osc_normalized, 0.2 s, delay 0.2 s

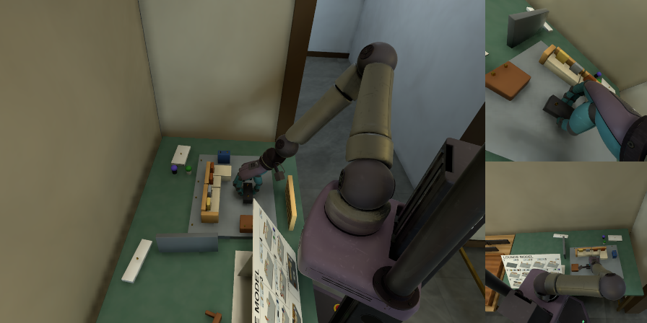R 402 -129 50, 1 0 -100, 89 46 1, 28, tips 15 25 124, 24 68 125, 6 68 125, -10 43 56, -22 42 51. Base. Camera 112 560 889, 31 -67 -68, -89 -45 4

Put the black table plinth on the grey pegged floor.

[-0.002, 0.005, -0.030, 0.000, 0.000, 0.000, 0.72, 0.000, 0.000, 0.000, 0.000, 0.000, 0.000, 0.000, 0.000, 0.000, 0.000, 0.000, 0.000, 0.000, 0.000, 0.000, 0.000, 0.000, 0.000]
